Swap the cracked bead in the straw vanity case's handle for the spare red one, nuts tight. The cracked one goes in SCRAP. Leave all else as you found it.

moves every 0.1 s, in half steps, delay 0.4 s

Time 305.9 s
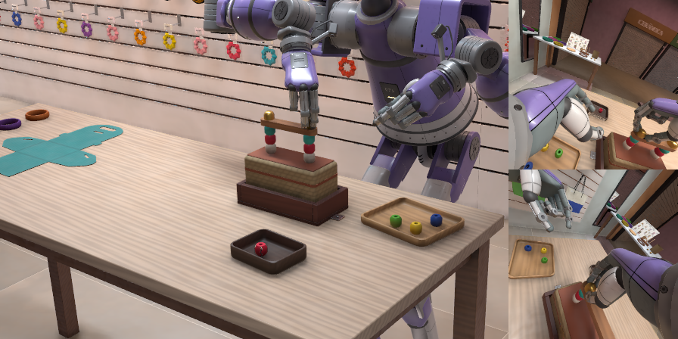C521 R521630659500600500497500400015t514532623i524562625m506561624r490542556e479589745 L556623641422557525531500595022t515479624i515427625m506457574r490460566e651647680

R502500499500562500500
R502500499500562500500
R500500500500562500500e549482469
R500500500501556502500
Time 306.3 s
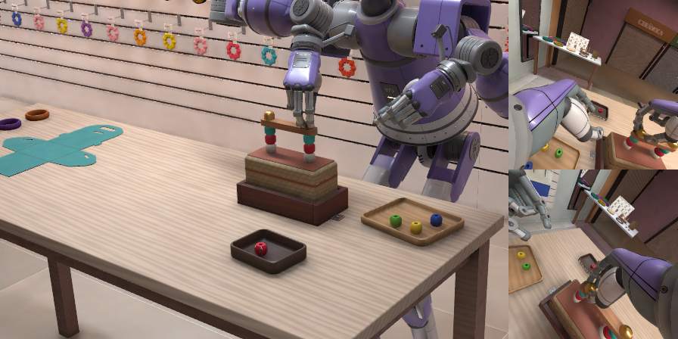C521 R522630659500600500458500409015t513532623i524562625m506561624r490543556e486584741 L556623641422557525531500595022t515479624i515427625m506457574r490460566e651647680

R500498500501536502500t506514496
R500500500500514500500t507516495i498493498m500492497
Rt507518494i498491497m500491496
Rt508519493m500490496
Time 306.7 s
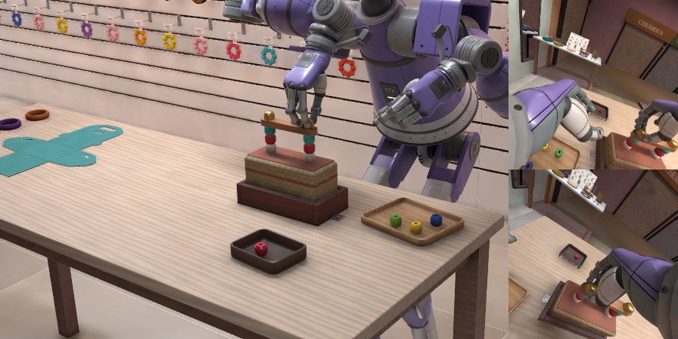C521 R522630659501600500422500437015t512532624i524561625m506562625r490543555e496581734 L556623641422557525531500595022t515479624i515427625m506457574r490460566e651647680

R500500500500502500500
R498498501500516500500
R497500499500530500500
R499500498501544502500
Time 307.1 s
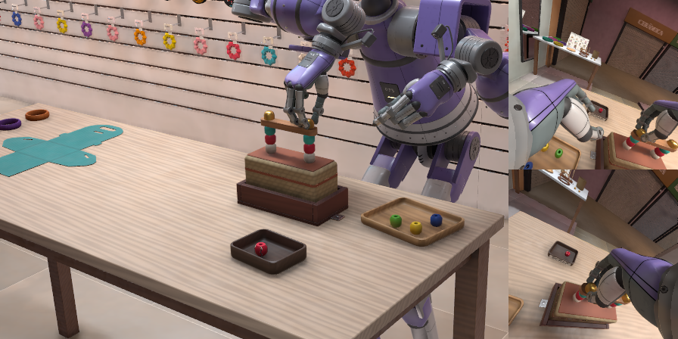C521 R522630659500600500416500446014t512533623i524561625m506562625r490543555e497581733 L556623641422557525531500595022t515479624i515427625m506457574r490460566e651647680

R500500500501550502500
R500500500500534500500
hold
Rt509519494
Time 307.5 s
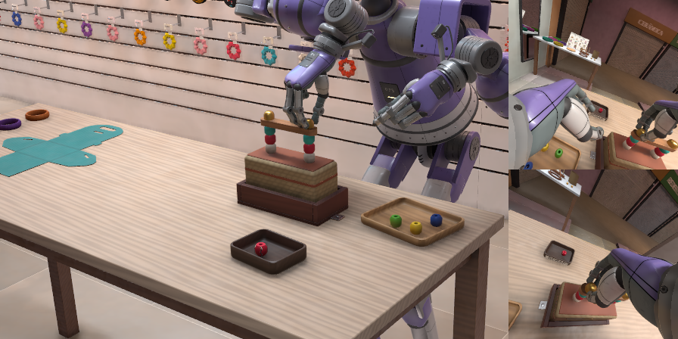C521 R522630659501600500409500459014t513533623i524561625m506562625r490543555e502582730 L556623641422557525531500595022t515479624i515427625m506457574r490460566e651647680

hold
R500500500
Rt510519493
hold
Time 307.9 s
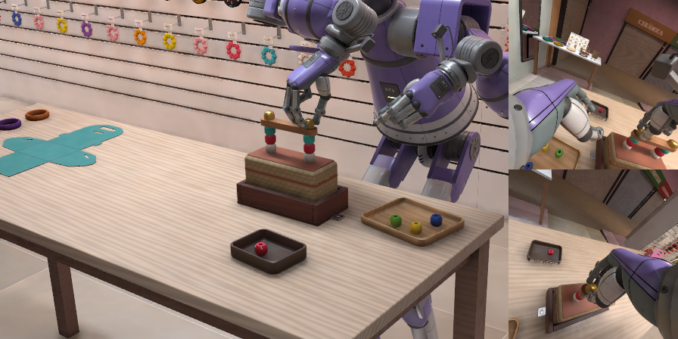C521 R522630659500600500403501477014t512533623i524561625m506562625r490543555e505583728 L556623641422557525531500595022t515479624i515427625m506457574r490460566e651647680

hold
hold
Rt508513496i498493498m500493497
R500498500t502504499i499498499m500498499
Rt500499500i500501500m500501500
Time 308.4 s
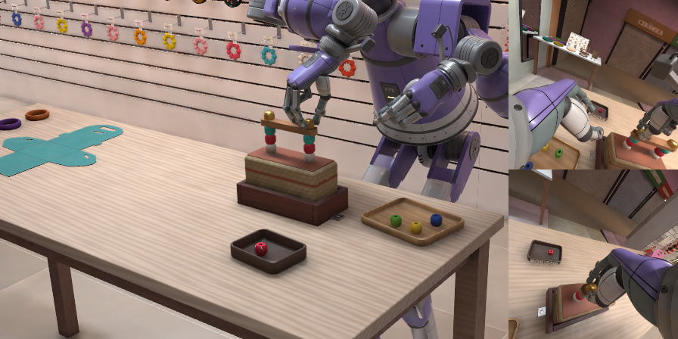C521 R522630659500600500403500477014t513533623i524561625m506562625r490543555e505583728 L556623641422557525531500595022t515479624i515427625m506457574r490460566e651647680

Rt500499500i500502500m500501500
Rt500499500i500502500m500501500
Rt500498500i500502500m500502500
Rt501494500i500506500m500506500r500499502
Rt502493500i500507500m500506500r500498506
Rt502495501r500497506
Ri499502500m500502500r500498506
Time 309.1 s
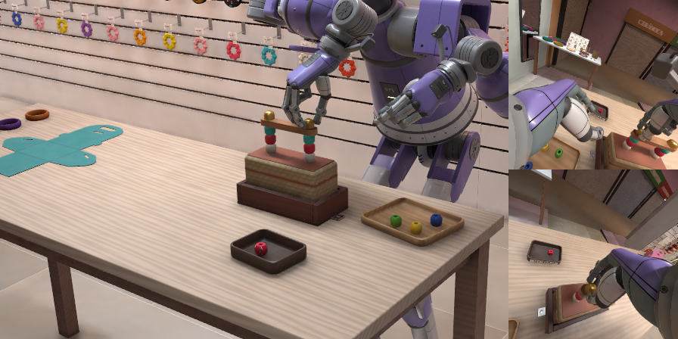C521 R522629659500600500403500477019t512530624i524563625m506564625r490543555e506582728 L556623641422557525531500595022t515479624i515427625m506457574r490460566e651647680

R498488501t501495500i499505500m500505500r500499505
R498464501t501490500i500510500m500510500
R489454510495498498500t501485500i500514500m500514500
R472462525486496494500t500485500i500514500m500514500
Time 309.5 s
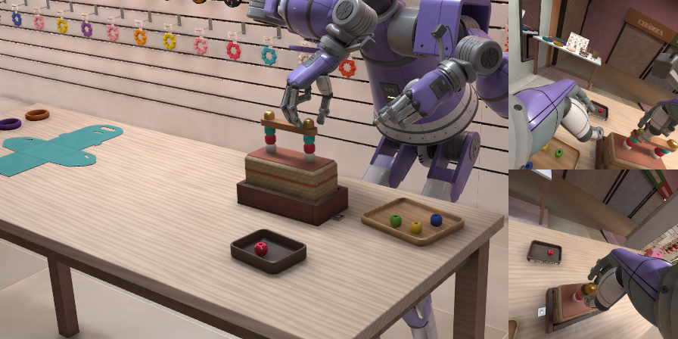C521 R522629659500600500403500477032t514523624i524570625m506570625r490540562e506582728 L556623641422557525531500595022t515479624i515427625m506457574r490460566e651647680

R451480540476494492500t500490500
R437494549471494490500e391500581
R432502556467492487500e387508596
R434506557467492487500
